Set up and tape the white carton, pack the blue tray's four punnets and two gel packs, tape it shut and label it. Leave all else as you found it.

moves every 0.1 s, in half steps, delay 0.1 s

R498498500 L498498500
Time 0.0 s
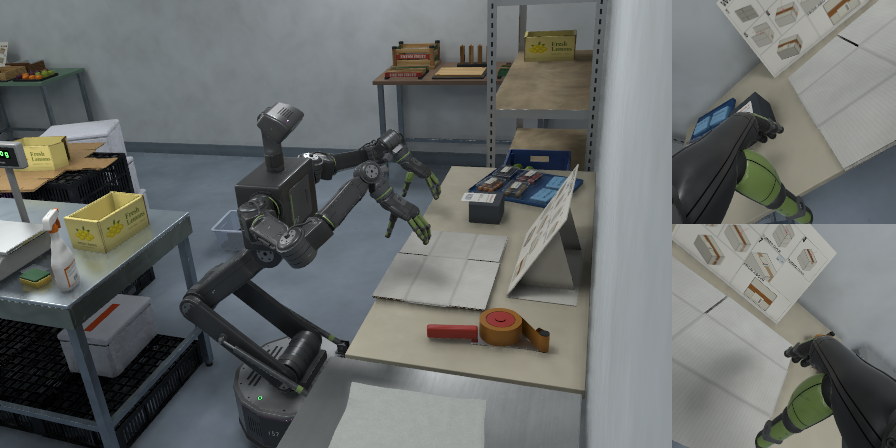C525 R527715677499600500594501465096t515488623i521606624m504606625r487607622l472604602e450700644 L550730787501600500406501535096t515512623i521394624m504394625r487393622l472396602e514716863

R498492500 L498492500
R498478500e500482500 L498478500e500482500
R498462500e500464500 L498462500e500464500
R498450500e500454500 L498450500e500454500
R496450500e500454500 L498450500e502454498
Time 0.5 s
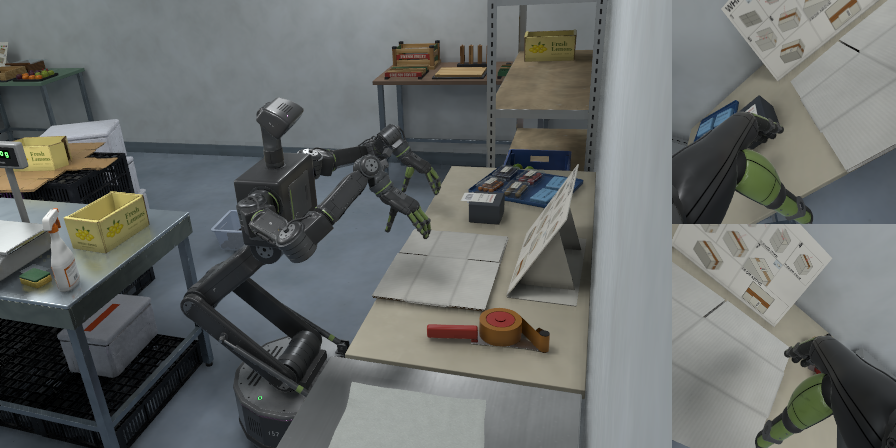C525 R528710677499600500594501465096t515488623i521606624m504606625r487607622l472604602e450696644 L550724787501600500406501535096t515512623i521394624m504394625r487393622l472396602e515712863

R498450502e502456500 L498450500e502456498
R498460500e500460500 L498460502e500460500
R498474500e498470498 L498474502e498470504
hold
hold
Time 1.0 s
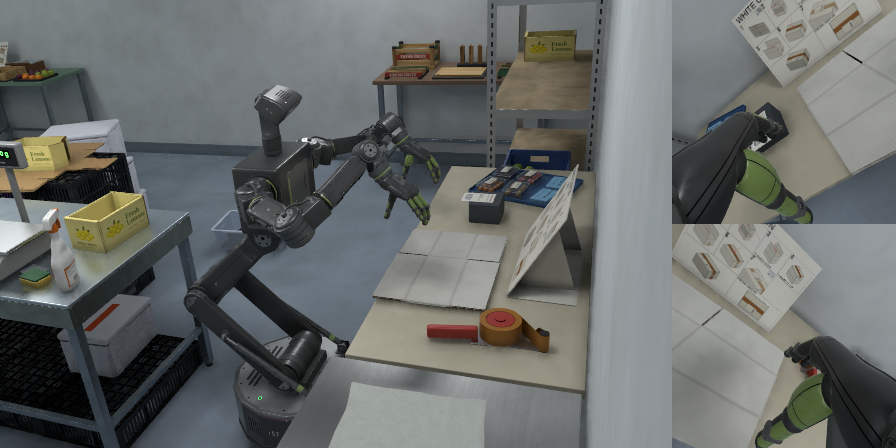C525 R527700677499600500594501465096t515488623i521606624m504606625r487607622l472604602e450685644 L550714787501600500406501535096t515512623i521394624m504394625r487393622l472396602e514701863

hold
L498496500
hold
B500499504
B501495515
B502491527
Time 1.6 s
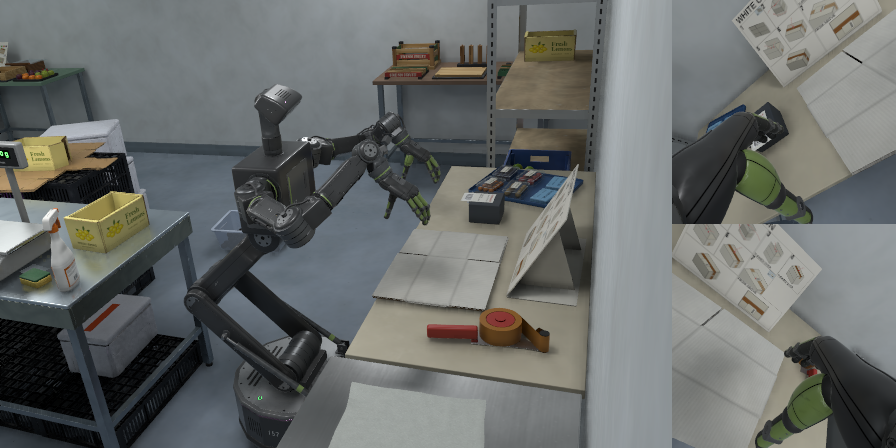C525 R528700677499600500594501465096t515488623i521606624m504606625r487607622l472604602e450685644 L550715788501600500406501535096t515512623i521394624m504394625r487393622l472396602e514701864

B502490529
B501494517
hold
hold
hold
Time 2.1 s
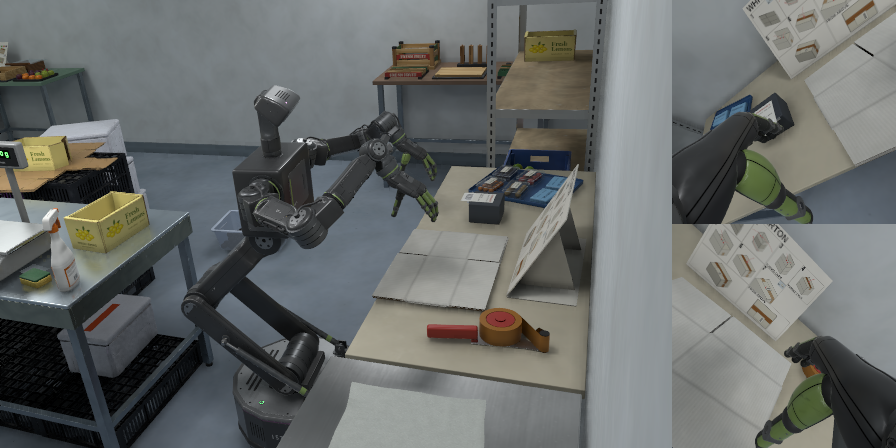C525 R533700681499600500596501472096t515488623i521606624m504606625r487607622l472604602e458685643 L548714792501600500404501528096t515512623i521394624m504394625r487393622l472396602e507701866

hold
hold
hold
Rt511507502i500505498m500502500
Rt543532499i502515493m500510498r499506498l499501499
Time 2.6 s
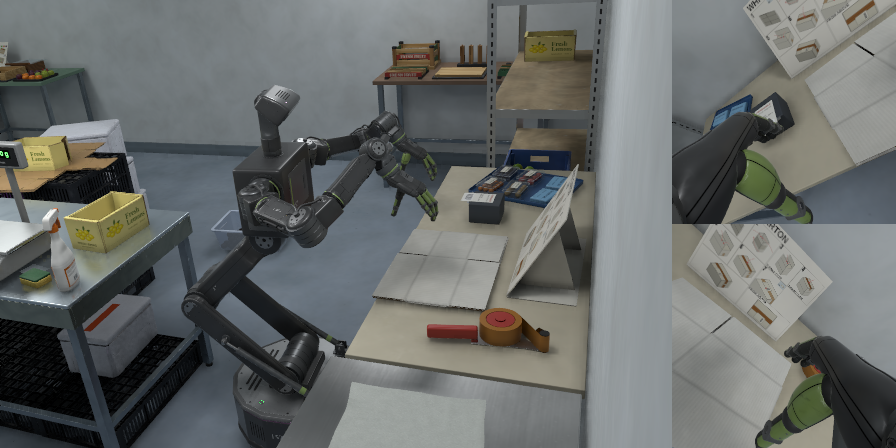C525 R533700681499600500596501472096t515488623i521606624m504606625r487607622l472604602e458685643 L548715793501600500404501528096t515512623i521394624m504394625r487393622l472396602e507701866

Rt559563483i504530481m500524494r498514495l496506496
Rt545585463i505529479m500538483r497528485l492513490
Rt501586453i504523479m500534480r496529480l491515487
Rt483555467i502510489m501517488r497520484l492512488
Rt483524486i501504496m501508492r498507494l495507492
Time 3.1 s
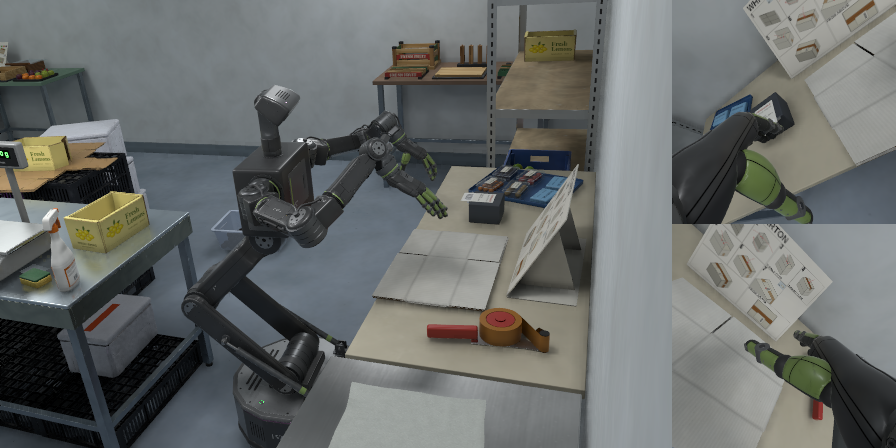C525 R533700681499600500596501472050t579576590i526638603m504645610r484634608l465615595e458685643 L548715793501600500404501528096t515512623i521394624m504394625r487393622l472396602e507701866

Rt490507498i500496503m500502498
Rt498501500i498477512m500487509r501492507l499500499
Rt501498502i497454511m500459516r502472513l502489506
Rt502497503i497451502m500447510r504451509l505468509
Rt503496503i499465492m500452496r503449497l506458502
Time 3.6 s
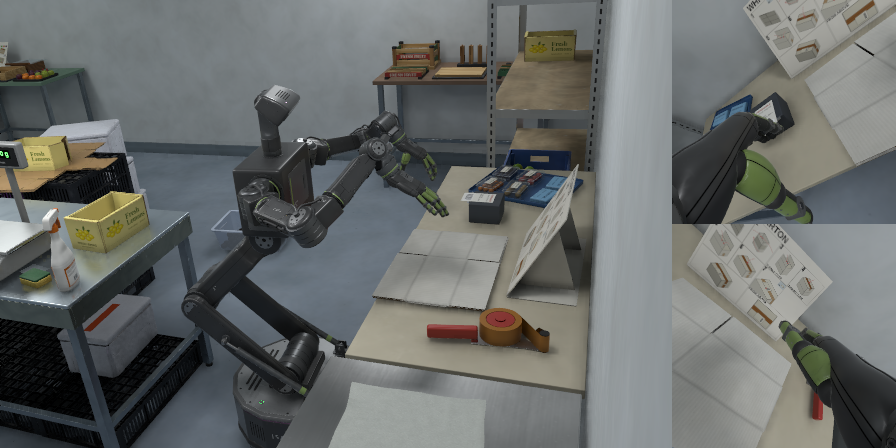C525 R533700681499600500596501472009t560600577i524616613m504634616r484630609l461616593e458685643 L548715793501600500404501529096t515512623i521394624m504394625r487393622l472396602e507701866

Rt503497502m500473492r502469493l505466495
hold
Rm500496498r500496498
Rl500497497
Re496486500
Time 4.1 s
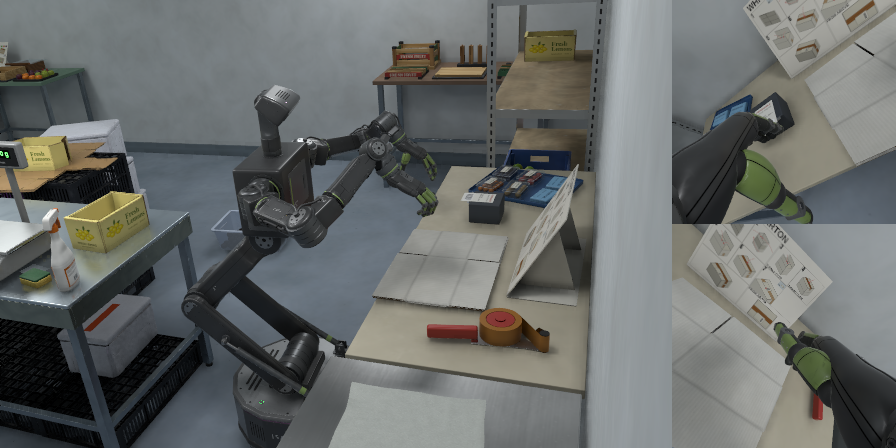C525 R533700681499600500596501472000t564596580i523581605m505585612r487580607l468571594e458685643 L548715793501600500404501529096t515512623i521394624m504394625r487393622l472396602e507701866

Re486468496
Re482462496
Re482460498
Re484460500
Re482462500
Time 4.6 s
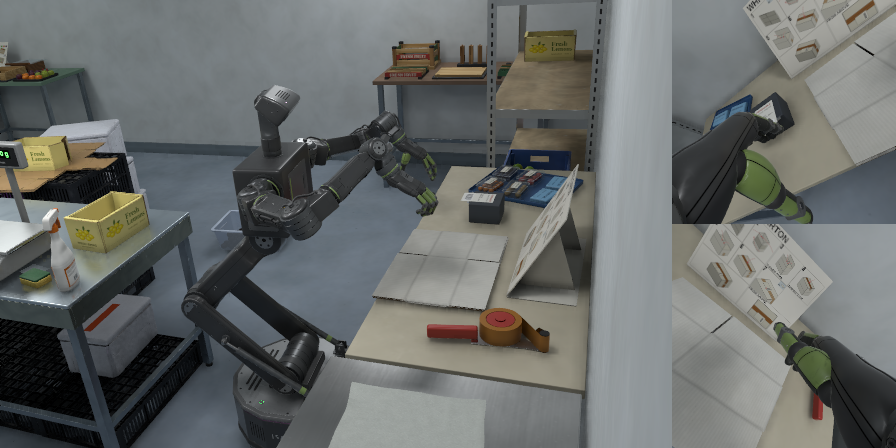C525 R533700681499600499596501472000t564596580i523581605m505584611r487579606l468569591e455677642 L548715793501600500404501528096t515512623i521394624m504394625r487393622l472396602e507701866

R503502508510506499500e490476501 L499502496t500489501i500511501m500512500r500512500l500509504
R509514523528514499500e500500500 L499510488498500498500
R516524532540522501500 L500516482497500496500t500487501i500513500m500512500r500511500l500507503
R516526534546526504500 L500518482t500488500i500511500m500512500r500512500l501507503
R516522536546526504500 L500518482499500496500t500488500i500512500m500512500r500512500l501518503
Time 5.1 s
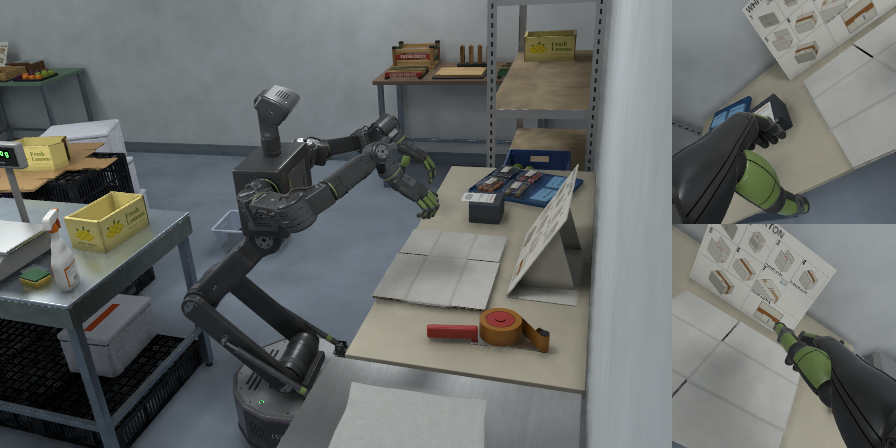C525 R535703686499598517593507463000t564596580i523581605m505584611r487579606l468569591e453674642 L548717791502600498404503529079t515501624i521407625m504406625r488405622l472404606e507702866

R516520536548528506500 L498518482499500496500t500488500i500512500m500512500r500512500l500518502
R516518536549530508500 L498518480497500496500t500489500i500511500m500512500r500512500
R518516532549532508500 L499520478495500495500t500496500i500502500m500501500r500506500l500501500
R518516532553534511500 L497522475495500495500t501483497i500508499m500504499r500505500l500500501
R518516534557536515500 L495522475497500496500t500497500i500503500m500503500
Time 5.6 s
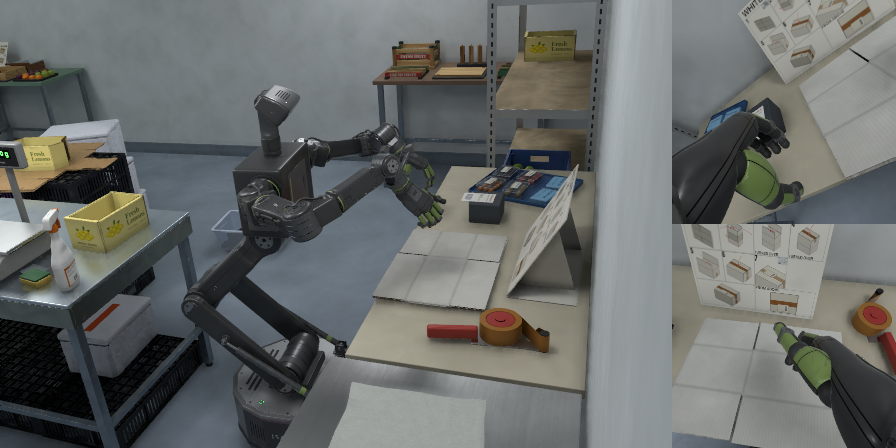C525 R541708697504581558578533448000t564596580i523581605m505584611r487579606l468569591e456681642 L549722785506600496404507528046t515484625i521423625m504423625r488423622l472423609e508706864

R520512531556540517500 L495522475497500496500t500497500m500503500l500501500
R522510531560542519500 L497522475495500495500t501486497i500509499m500507499
R525508529564544524500 L495524473495502495500t500502500i500499500m500501500
R527506525563544528500e506528503 L490524471493502495500
R530506522567546530500e507526505 L486524466491502495500
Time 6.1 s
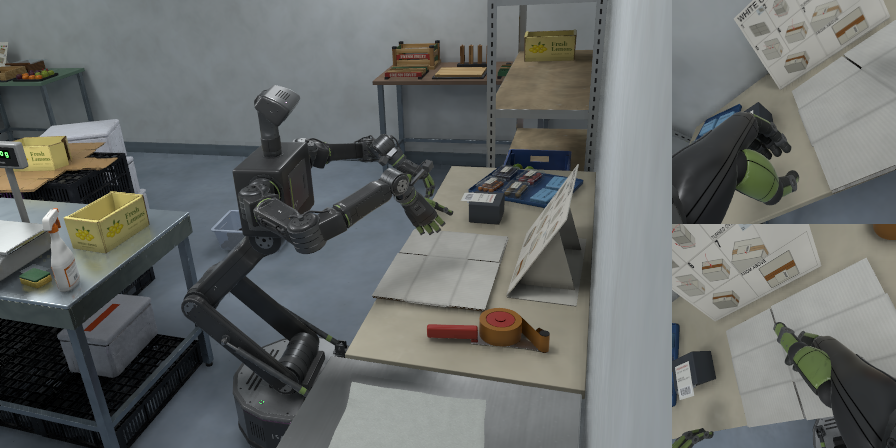C525 R548711707522541588548574453000t564596580i523581605m505584611r487579606l468569591e458690642 L548729778510599492405512529026t516470623i521431625m504428625r488425622l472423609e509711861

R532504516571548533500 L484524466491502495500
R533502512572548537500 L484526464491504495500
R535502508574548539500 L486524466491504495500
R538504505576548541500 L484524466491504495500
R538502501577546544500 L476522465490504497500
